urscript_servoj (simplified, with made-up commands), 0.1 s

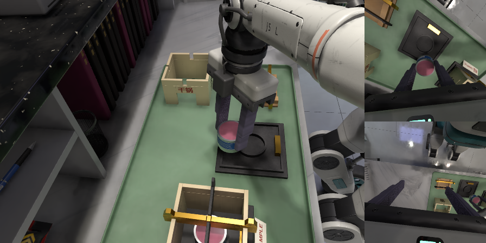R joints 147 47 -109 115 -46 98 -116, 318 -194 327, 0 0 -100, 0 100 0, 128. L joints 106 41 -111 109 92 -79 107, 454 193 86, 8 7 -99, -66 75 0, 55. Torso joints 281. Base. Camera 430 560 529, 21 -65 -73, -97 -20 -11
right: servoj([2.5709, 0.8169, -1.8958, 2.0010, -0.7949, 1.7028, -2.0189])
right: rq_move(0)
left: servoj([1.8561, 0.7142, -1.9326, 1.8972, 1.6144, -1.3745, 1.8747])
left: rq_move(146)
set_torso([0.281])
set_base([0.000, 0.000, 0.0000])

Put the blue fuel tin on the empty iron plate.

left: servoj([1.8719, 0.6927, -1.9359, 1.9408, 1.6334, -1.3849, 2.0933])
left: rq_move(166)
set_base([0.000, 0.000, 0.0001])
